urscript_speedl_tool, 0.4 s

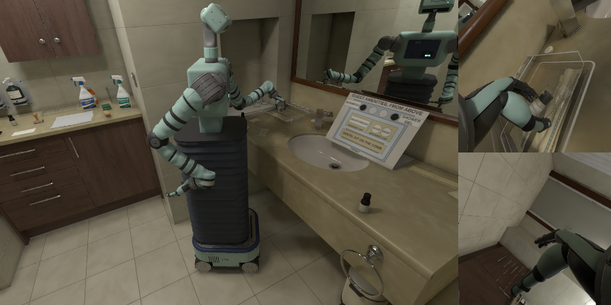R -320 734 932, -67 34 66, -64 18 -74, 81, tips 13 -10 103, 18 89 104, 3 90 105. L 356 618 1690, 1 100 -1, -100 0 -7, 44, tips 13 -10 104, 17 -67 105, 3 -67 105. Base. Camera 1028, -3 50 87, 100 6 0

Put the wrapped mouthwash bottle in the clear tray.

speedl(in_tool([0.000, -0.001, 0.000, 0.00, 0.00, 0.00]), a=5) # right
rq_move(0) # right
set_thumb([0.000, 0.000, 0.000]) # right
set_index([0.000, 0.000, 0.000]) # right
set_middle([0.000, 0.000, 0.000]) # right
speedl(in_tool([-0.171, -0.082, -0.007, 0.00, 0.00, -0.91]), a=5) # left
rq_move(163) # left
set_thumb([0.000, 0.000, 0.000]) # left
set_index([0.000, 0.000, 0.000]) # left
set_middle([0.000, 0.000, 0.000]) # left
set_base([0.000, 0.000, 0.000])
